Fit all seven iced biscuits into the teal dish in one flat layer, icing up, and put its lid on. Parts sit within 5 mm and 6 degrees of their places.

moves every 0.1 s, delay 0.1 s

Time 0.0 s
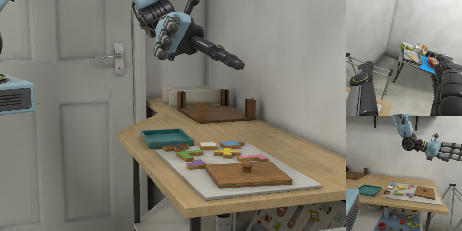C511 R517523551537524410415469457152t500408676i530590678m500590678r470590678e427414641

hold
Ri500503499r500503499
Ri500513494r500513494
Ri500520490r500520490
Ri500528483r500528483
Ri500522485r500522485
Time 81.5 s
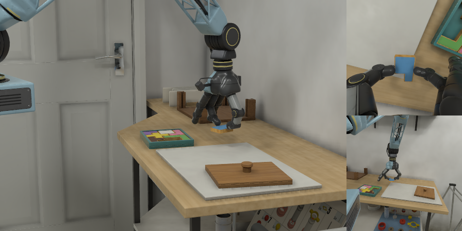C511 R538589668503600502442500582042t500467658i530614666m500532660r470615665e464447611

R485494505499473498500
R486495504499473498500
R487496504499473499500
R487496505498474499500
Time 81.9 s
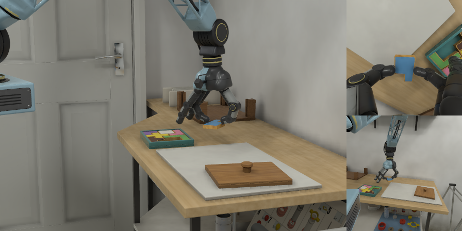C511 R531586670506600502413505548042t500467658i530614666m500532660r470615665e461444607

R488496504498474499500
R487496505498473499500
R488497504499473499500
R488498504499474500500
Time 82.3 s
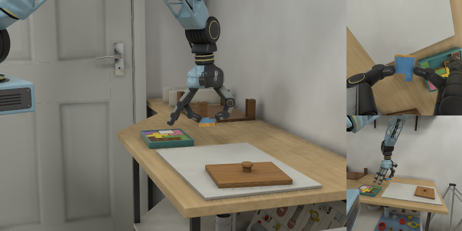C511 R526585672507600502401507511042t500467658i530614666m500532660r470615665e460443603

R488499504498474500500
R488499504498473500500
R488499504498473500500
R488500504498473500500
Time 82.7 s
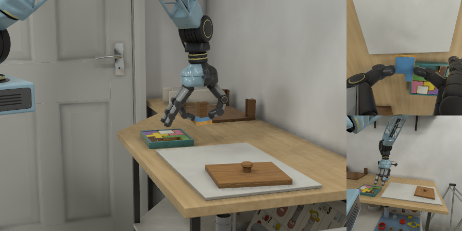C511 R521584673507600502403507476042t500467658i530614666m500532660r470615665e459444600

R489501504498473500500
R488502504498473500500
R488502504498474500500
R488502505498474501500
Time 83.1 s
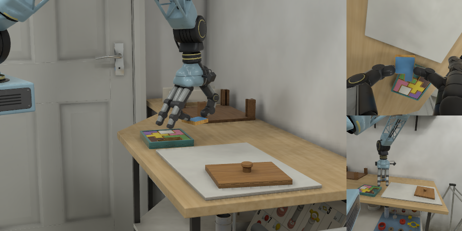C511 R516585675506600502423506436042t500467658i530614666m500532660r470615665e460447596

R488503504498473501500
R488503504498473501500
R487503505498473501500
R486503505498473501500
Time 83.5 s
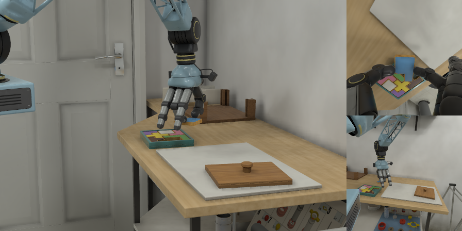C511 R511586677505600501453503412042t500467658i530614666m500532660r470615665e462450593

R486504505498474502500
R485505505498474502500
R484506506499474502500
R483507506499474502500e507513495
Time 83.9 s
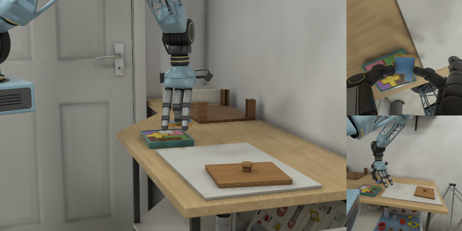C511 R505588679503600499491499400042t500467658i530614666m500532660r470615665e464454591

R484510506499477502500e508514497
R485516505499482502500e509514501
R489518504499488501500e509513503
R494519502
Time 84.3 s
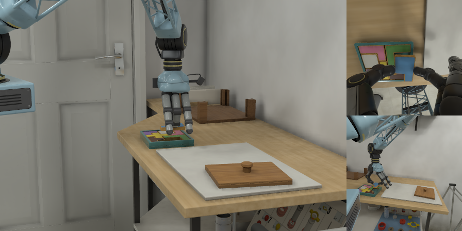C511 R498593681500600498522498402042t500467658i530614666m500532660r470615665e468460591

R499514500500499500500
R500507500
R500501500
hold
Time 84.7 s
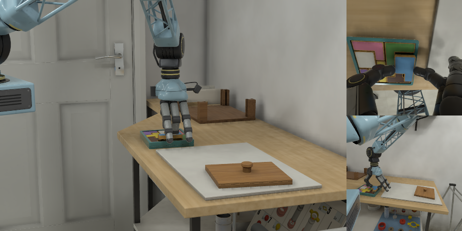C511 R498598681500600498524498403042t500467658i530614666m500532660r470615665e469462592

hold
R500500500
R501501501500499500500
R501502501
R500502501
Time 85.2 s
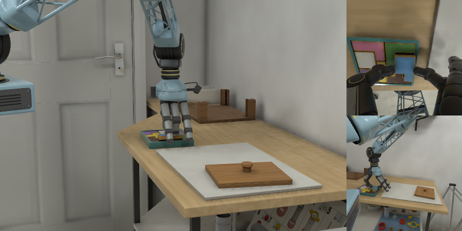C511 R498598682500600498525498403042t500467658i530614666m500532660r470615665e469462592

R500503500
R500504500
R500504500
R500504500
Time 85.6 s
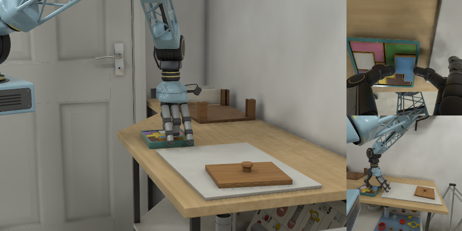C511 R498600682500600498525498403042t500467658i530614666m500532660r470615665e470463593

R500504500
R500505500
R500504500
R499502500
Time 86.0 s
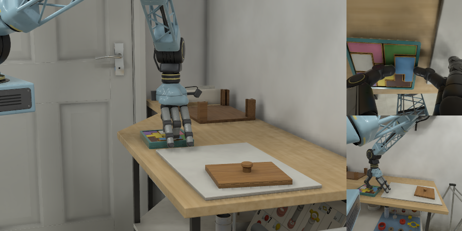C511 R498601682500600498525498403042t500467658i530614666m500532661r470615665e471464593

hold
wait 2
Rt500501500m500498499
Rt500499500m500499500
Rm500501500
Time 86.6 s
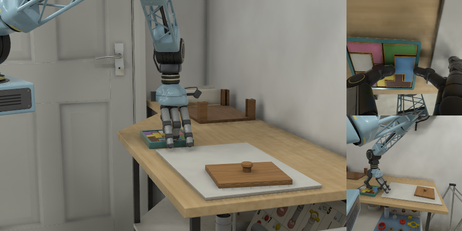C511 R498602682500600498525498403042t500467658i530614666m500532661r470615665e471464593

Rt500499500
Rt500498500m500502500
Rm500503500
Rt500498500
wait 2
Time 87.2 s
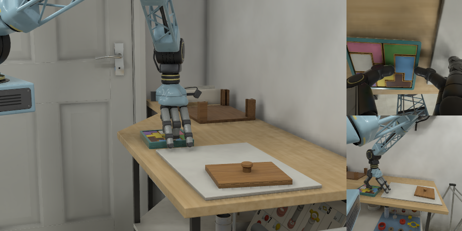C511 R498602682500600498525498403047t500464658i530614666m500535660r470615665e471464593

Rm500501500
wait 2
R500487500
R502473498500500499500
R508463485501502496500i500504497m500499500r500504497
R515463470503504493500i500508494r500507494
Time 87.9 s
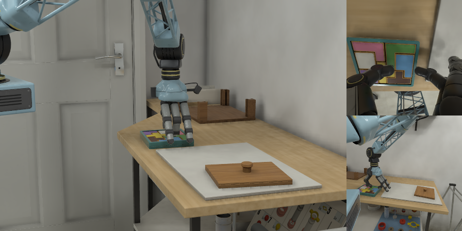C511 R498594681502600498525498403048t500464658i530614666m500535660r470615665e466458590

R521469456505507489500i500509493r500508494
R524478449505509487500i500507494r500506495e460472463
R527486445504511486500r500504497e462477467
R528491444504512487500r500502498
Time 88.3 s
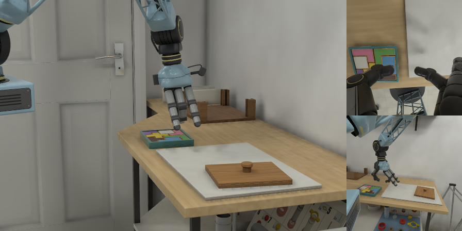C511 R508583663518598503514501401047t500464658i530623659m500535660r470623658e450446576

R528494444503513490500
R529496445502514493500i500501499
R530498445501515496500r500503497e486500481
R530500445500515498500r500505496e491505482
